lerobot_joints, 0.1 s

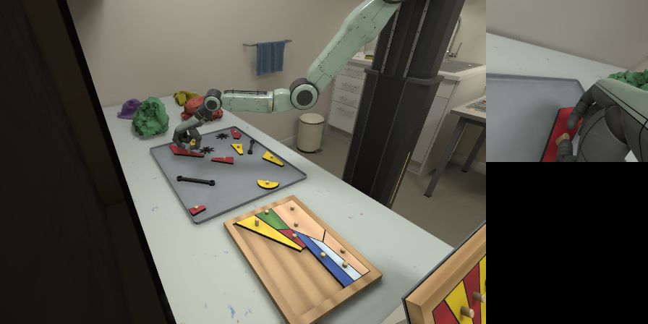R joints 36 28 64 -9 -54 15, 643 -419 31, 3 -2 -100, 67 -74 4, 9, tips 22 36 128, 24 77 130, 8 52 89, -13 49 80. Torso joints 706. Base. Camera 940 547 566, -44 -73 -53, -85 52 -2
{"j1.pos": 36.0, "j2.pos": 28.5, "j3.pos": 63.5, "j4.pos": -9.2, "j5.pos": -53.8, "j6.pos": 15.1, "grip.pos": 8, "thumb_x.pos": 22.3, "thumb_y.pos": 36.0, "thumb_z.pos": 128.4, "index_x.pos": 23.6, "index_y.pos": 76.5, "index_z.pos": 130.4, "middle_x.pos": 8.4, "middle_y.pos": 52.2, "middle_z.pos": 89.2, "ring_x.pos": -13.2, "ring_y.pos": 48.6, "ring_z.pos": 79.6, "t1.pos": 706.0, "forward.pos": 0.0, "left.pos": 0.0, "turn_left.pos": 0.0}

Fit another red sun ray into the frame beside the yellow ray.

{"j1.pos": 36.0, "j2.pos": 28.6, "j3.pos": 61.6, "j4.pos": -9.5, "j5.pos": -52.0, "j6.pos": 15.5, "grip.pos": 8, "thumb_x.pos": 22.3, "thumb_y.pos": 36.0, "thumb_z.pos": 128.4, "index_x.pos": 23.6, "index_y.pos": 76.3, "index_z.pos": 130.3, "middle_x.pos": 8.3, "middle_y.pos": 52.4, "middle_z.pos": 88.5, "ring_x.pos": -13.2, "ring_y.pos": 48.6, "ring_z.pos": 79.7, "t1.pos": 706.0, "forward.pos": 0.1, "left.pos": 0.0, "turn_left.pos": 0.0}
